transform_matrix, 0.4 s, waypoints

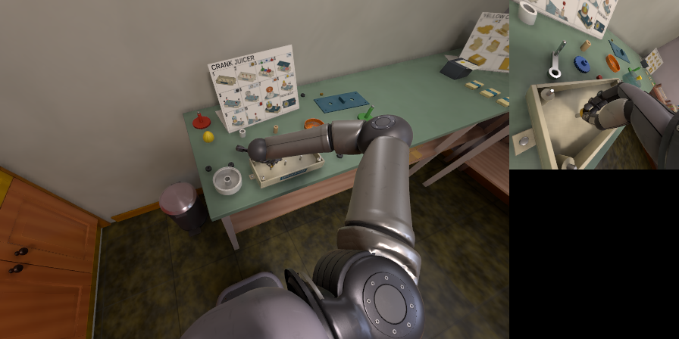R 496 -251 55, 0 0 -100, 49 -87 0, 3, tips 13 32 104, 20 48 106, 5 47 105, -8 34 55. Base. Head -22 55. Camera 117 -29 632, 53 -21 -82, -37 -93 0
matrix: 0.872 0.489 0.005 0.496 0.489 -0.872 -0.002 -0.251 0.003 0.004 -1.000 0.055; gripper: 0.003; thumb: 0.013 0.032 0.104; index: 0.020 0.048 0.106; middle: 0.005 0.047 0.105; ring: -0.008 0.034 0.055
base: 0.000 0.000 0.000
head: -0.383 0.958

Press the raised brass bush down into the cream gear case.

matrix: 0.872 0.489 0.001 0.495 0.489 -0.872 -0.001 -0.252 0.001 0.001 -1.000 0.029; gripper: 0.004; thumb: 0.013 0.031 0.104; index: 0.020 0.048 0.105
head: -0.381 0.957
